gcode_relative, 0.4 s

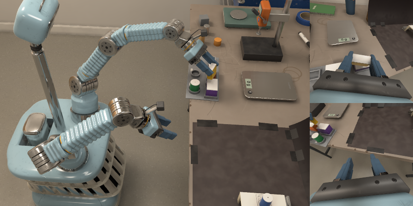R 521 -298 98, 69 28 -67, 38 -93 0, 52. L 682 19 120, 75 -34 -57, -41 -91 1, 49. Camera 524 -1068 1052, -5 68 -73, 100 7 0

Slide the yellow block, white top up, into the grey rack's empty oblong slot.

T1 G91 G1 X0.0 Y0.1 Z0.0 A0.0 B0.0 C0.0 S52.8
T2 G91 G1 X10.6 Y93.2 Z-2.2 A0.3 B-0.1 C13.4 S39.0
